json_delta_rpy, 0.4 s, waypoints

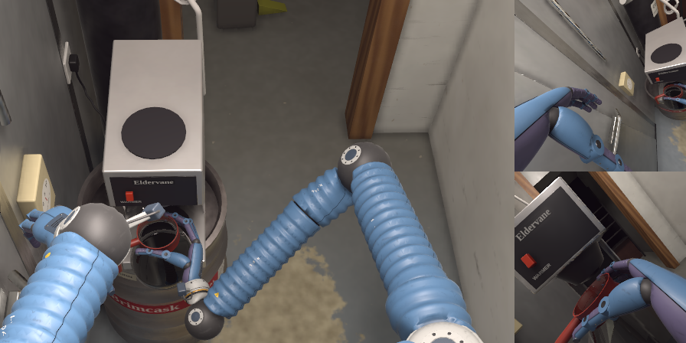R 713 -229 795, 99 15 0, 15 -99 7, 90, tips 14 -13 142, 22 94 143, 5 90 143, -11 99 137. L 534 51 1299, 0 0 -100, -100 0 0, 116, tips 15 27 139, 23 -111 142, 6 -111 142, -11 -111 137. Camera 10 287 2331, 35 -44 -83, -74 -67 4

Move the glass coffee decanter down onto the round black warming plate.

{"right": {"position": {"x": 46.8, "y": -49.3, "z": -0.1}, "rotation": {"roll": -0.3, "pitch": -0.1, "yaw": -6.6}, "grip": 0.57, "thumb": {"thumb_x": 4.3, "thumb_y": 40.4, "thumb_z": 5.7}, "index": {"index_x": 1.1, "index_y": -27.5, "index_z": -3.1}, "middle": {"middle_x": 0.0, "middle_y": -12.4, "middle_z": -2.1}, "ring": {"ring_x": -1.0, "ring_y": -5.4, "ring_z": 0.0}}, "left": {"position": {"x": -0.5, "y": 0.2, "z": 0.1}, "rotation": {"roll": -0.1, "pitch": -0.1, "yaw": 0.0}}}
